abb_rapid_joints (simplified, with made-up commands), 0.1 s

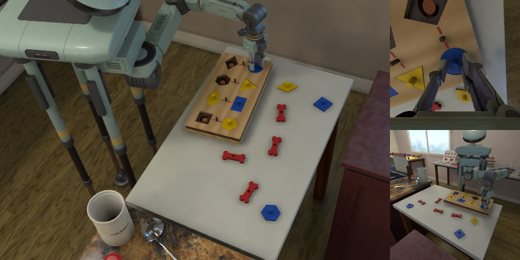R joints -85 102 78 110 -106 -97 7, 621 213 68, 0 0 -100, 56 83 0, 27. Torso joints 618. Base. Camera 850 -1255 1501, -22 59 -78, 97 22 -10
MoveAbsJ [-85.3,102.1,77.5,110.4,-105.8,-97.2,6.6], v10, fine, tool0;
g_MoveTo 27.4;
Set_torso [617.8];
Set_base [0.0,0.0,0.0];

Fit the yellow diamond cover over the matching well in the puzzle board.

MoveAbsJ [-84.7,102.8,76.4,109.3,-106.8,-98.2,6.7], v50, fine, tool0;
Set_base [-0.1,0.1,0.0];
